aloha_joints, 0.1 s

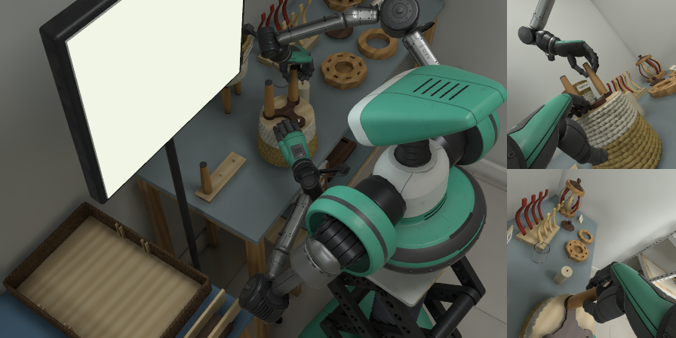R joints 127 19 -125 81 102 -104 142, 527 -175 245, 0 0 -100, -7 -100 0, 16, tips 14 32 124, 21 63 125, 4 63 125, -12 58 121, -28 61 110. L joints 29 32 -68 121 138 44 -102, 441 -79 115, 63 -42 -65, -59 28 -76, 79, tips 15 0 124, 21 -94 125, 4 -94 126, -12 -94 121, -28 -95 107. Torso joints 274. Base. Camera -351 832 1506, 45 -43 -78, -72 -69 -4
[0.504, 0.557, -1.181, 2.112, 2.417, 0.772, -1.787, 0.82, 0.015, 0.000, 0.124, 0.021, -0.094, 0.125, 0.004, -0.094, 0.126, -0.012, -0.094, 0.121, -0.028, -0.095, 0.107, 2.221, 0.327, -2.182, 1.413, 1.783, -1.818, 2.478, 0.17, 0.014, 0.032, 0.124, 0.021, 0.063, 0.125, 0.004, 0.063, 0.125, -0.012, 0.058, 0.121, -0.028, 0.061, 0.110, 0.274, 0.000, 0.000, 0.000]

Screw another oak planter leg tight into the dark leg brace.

[0.504, 0.559, -1.182, 2.107, 2.432, 0.776, -1.789, 0.66, 0.015, 0.000, 0.125, 0.021, -0.092, 0.126, 0.003, -0.082, 0.125, -0.012, -0.094, 0.121, -0.028, -0.095, 0.107, 2.122, 0.228, -2.189, 1.119, 1.989, -1.985, 2.780, 0.01, 0.018, 0.055, 0.115, 0.021, 0.050, 0.120, 0.005, 0.057, 0.123, -0.012, 0.058, 0.122, -0.028, 0.062, 0.110, 0.274, 0.000, 0.000, 0.000]
